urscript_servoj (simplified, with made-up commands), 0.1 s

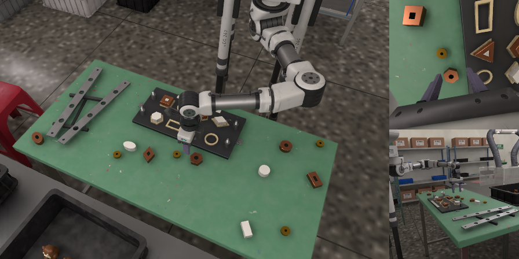R joints -28 95 94 108 -94 -85 21, 672 -210 74, 0 0 -100, -98 18 0, 58. Torso joints 616. Base. Camera 1272 -88 1023, -57 -10 -81, -18 98 0
servoj([-0.4855, 1.6601, 1.6349, 1.8841, -1.6367, -1.4860, 0.3623])
rq_move(121)
set_torso([0.616])
set_base([0.000, 0.000, 0.0000])

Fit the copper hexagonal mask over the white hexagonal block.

servoj([-0.5317, 1.6318, 1.6586, 1.8578, -1.6028, -1.4703, 0.4246])
